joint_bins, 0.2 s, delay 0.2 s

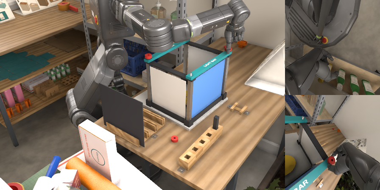R joints 83 91 -74 92 120 -77 -54, 373 -476 1068, -1 0 -100, 58 81 -1, 12, tips 14 27 124, 15 65 125, 6 43 71, -10 40 63, -21 39 57. L joints -2 15 -70 30 -25 -22 3, 55 308 389, 14 72 -68, -8 69 72, 27, tips 15 -17 124, 15 -76 126, 7 -44 74, -10 -40 66, -21 -39 59. Torso joints 336. Base. Camera -322 -1467 1629, 24 79 -56, 95 -32 -5

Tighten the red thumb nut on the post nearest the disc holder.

136 135 121 156 72 136 227 0 128 128 128 128 128 128 128 128 126 128 128 126 128 128 128 129 126 128 124 126 130 130 72 128 128 128 128 128 128 128 128 128 128 128 128 128 128 128 129 128 128 128
